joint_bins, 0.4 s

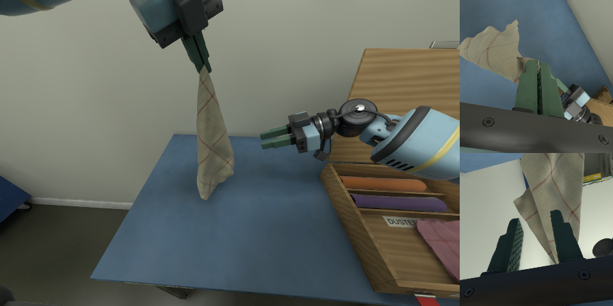R joints 112 44 -81 93 -38 49 117, 555 -62 191, 0 93 -36, -100 0 0, 32. L joints 147 26 -78 89 97 -96 -75, 539 88 374, 42 -15 -90, 55 -74 38, 2. Torso joints 381. Base. Head 5 42. Camera 207 7 450, 74 6 -67, 9 -100 0

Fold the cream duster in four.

128 126 130 126 130 129 127 73 128 128 129 128 128 128 59 1 127 128 128 128 128 128
